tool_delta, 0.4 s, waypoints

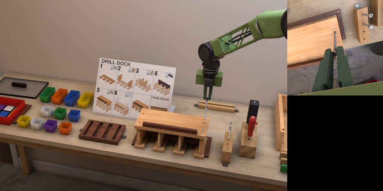R 291 961 1518, 0 100 0, 97 0 -25, 9. Base. Camera 1224, 0 53 85, 100 -1 0

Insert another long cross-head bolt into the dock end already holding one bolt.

R500501509500500500491
